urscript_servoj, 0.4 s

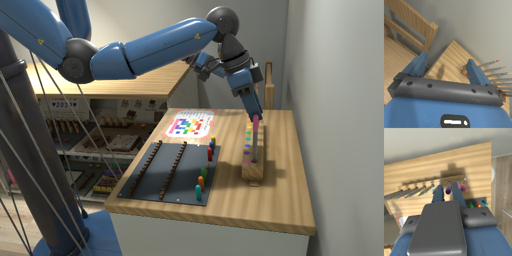R joints -19 31 73 -6 -86 18, 666 -44 965, 34 0 -94, 0 -100 0, 24. L joints 11 -10 109 -2 -42 -157, 550 310 950, 82 18 -54, 38 -88 29, 94. Torso joints 757. Base. Camera 676 -674 1273, -24 85 -48, 97 22 -9
servoj([-0.3236, 0.5481, 1.2788, -0.1083, -1.4935, 0.3134]) # right
rq_move(189) # right
servoj([0.1857, -0.1762, 1.9070, -0.0362, -0.7341, -2.7469]) # left
rq_move(0) # left
set_torso([0.757])
set_base([0.000, 0.000, 0.0000])

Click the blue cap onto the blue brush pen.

servoj([-0.3315, 0.5117, 1.3517, -0.1107, -1.5303, 0.3168]) # right
servoj([0.1858, -0.1774, 1.9084, -0.0360, -0.7339, -2.7470]) # left
